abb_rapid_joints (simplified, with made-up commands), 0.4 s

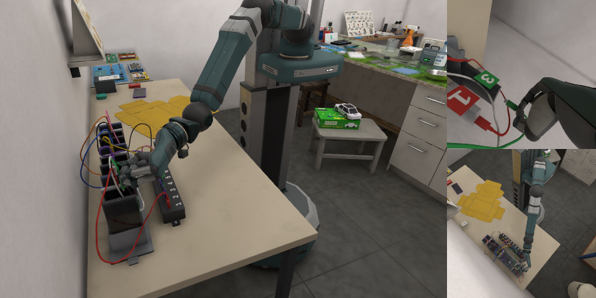R joints 57 70 63 -34 -83, 492 -724 212, -8 -98 -20, 100 -8 -1, 0, tips 17 39 107, 19 52 109, 6 46 61. Torso joints 685. Base. Camera 1004 -698 556, -79 33 -51, 38 92 0
MoveAbsJ [57.0,70.5,62.9,-33.8,-83.5], v10, fine, tool0;
g_MoveTo 0.0;
Set_thumb [17.5,38.7,107.3];
Set_index [18.8,52.2,109.2];
Set_middle [6.5,45.9,60.5];
Set_torso [685.2];
Set_base [0.0,0.0,0.0];

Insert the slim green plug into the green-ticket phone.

MoveAbsJ [57.3,74.8,56.2,-31.1,-84.7], v80, fine, tool0;
Set_thumb [19.6,55.3,96.7];
Set_index [21.8,37.3,98.2];
Set_middle [6.4,45.7,60.9];
